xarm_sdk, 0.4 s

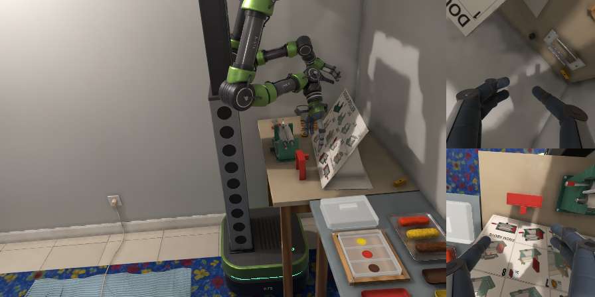R 241 -205 981, -3 -9 -100, -19 98 -9, 98, tips 0 -58 145, 12 57 147, -12 57 147. L 427 204 1065, 75 -24 -62, -27 74 -62, 37, tips 0 28 145, 12 -26 147, -12 -26 146. Base. Camera -43 -1403 1659, -7 86 -50, 99 1 -12
right.set_servo_cartesian([241.2, -205.4, 981.3, -175.1, -2.5, -169.3])
right.set_gripper_position(660)
right.move_thumb(0.0, -58.3, 145.0)
right.move_index(11.5, 56.9, 146.7)
right.move_middle(-11.5, 56.5, 146.6)
left.set_servo_cartesian([426.8, 204.5, 1064.6, -134.8, 29.2, -133.8])
left.set_gripper_position(247)
left.move_thumb(0.0, 27.6, 145.1)
left.move_index(11.5, -26.2, 146.8)
left.move_middle(-11.5, -26.1, 146.3)
base.move(0.0, 0.0, 0.0)

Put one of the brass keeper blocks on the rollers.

right.set_servo_cartesian([334.0, -199.1, 1055.9, -164.2, -8.0, -157.1])
right.set_gripper_position(662)
right.move_thumb(0.0, -58.2, 145.0)
right.move_index(11.5, 57.6, 146.5)
right.move_middle(-11.5, 56.9, 146.6)
left.set_servo_cartesian([427.0, 204.5, 1064.5, -134.8, 29.2, -133.9])
left.move_thumb(0.0, 26.9, 145.1)
left.move_index(11.5, -25.7, 146.3)
left.move_middle(-11.5, -26.2, 146.3)
base.move(0.0, 0.1, 0.0)
